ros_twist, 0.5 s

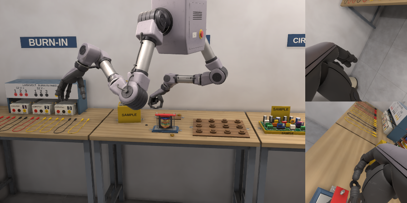R 283 -256 135, -2 11 -99, 97 23 0, 5, tips 15 30 109, 22 56 110, 5 45 64, -12 42 57, -28 40 52. L 361 395 352, -16 28 -95, -99 -2 16, 96, tips 15 12 123, 26 -105 124, 5 -106 125, -16 -106 122, -40 -102 103. Base. Camera -600 1405 686, 46 -85 -26, -88 -47 -2

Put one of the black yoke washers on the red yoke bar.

right_twist: {linear: {x: -0.018, y: 0.008, z: -0.035}, angular: {x: -0.01, y: 0.01, z: 0.15}}
right_gripper: {position: 0.000}
right_thumb: {thumb_x: 0.000, thumb_y: 0.000, thumb_z: 0.000}
right_index: {index_x: 0.000, index_y: 0.000, index_z: 0.000}
right_middle: {middle_x: 0.000, middle_y: 0.000, middle_z: 0.000}
right_ring: {ring_x: 0.000, ring_y: 0.000, ring_z: 0.000}
right_little: {little_x: 0.000, little_y: 0.000, little_z: 0.000}
left_twist: {linear: {x: 0.000, y: 0.000, z: 0.000}, angular: {x: 0.00, y: 0.00, z: 0.00}}
left_gripper: {position: 0.096}
left_thumb: {thumb_x: 0.000, thumb_y: 0.000, thumb_z: 0.000}
left_index: {index_x: 0.000, index_y: 0.000, index_z: 0.000}
left_middle: {middle_x: 0.000, middle_y: 0.000, middle_z: 0.000}
left_ring: {ring_x: 0.000, ring_y: 0.000, ring_z: 0.000}
left_little: {little_x: 0.000, little_y: 0.000, little_z: 0.000}
cmd_vel: {linear: {x: 0.000, y: 0.000}, angular: {z: 0.000}}
